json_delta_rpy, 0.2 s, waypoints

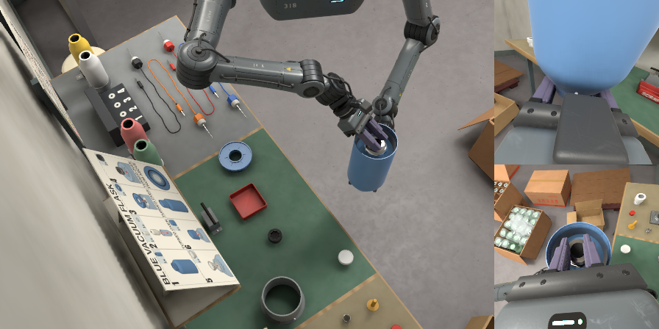R 479 135 355, 46 63 -63, 81 -58 1, 27. L 482 120 102, 91 -41 0, -41 -91 2, 68. Camera 1210 -149 1627, -48 -6 -88, 5 100 -9

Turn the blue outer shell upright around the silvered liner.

{"right": {"position": {"x": -0.2, "y": -0.4, "z": -8.6}, "rotation": {"roll": 0.1, "pitch": 0.2, "yaw": 0.1}, "grip": 0.17}, "left": {"position": {"x": 0.9, "y": 0.1, "z": 0.2}, "rotation": {"roll": 0.0, "pitch": -0.3, "yaw": 0.1}, "grip": 0.63}}
